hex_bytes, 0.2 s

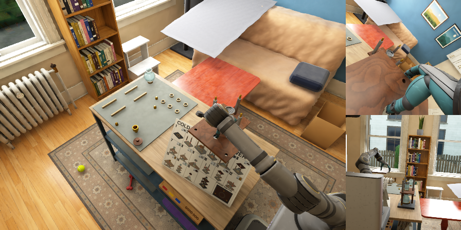R 205 680 506, 0 100 0, 74 0 67, 73, tips 13 -3 104, 17 82 105, 3 83 105. Base. Camera 1063, -1 75 66, 100 1 0

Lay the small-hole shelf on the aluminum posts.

8048087FF8077FD8004888008008008008008008008008008BC583807
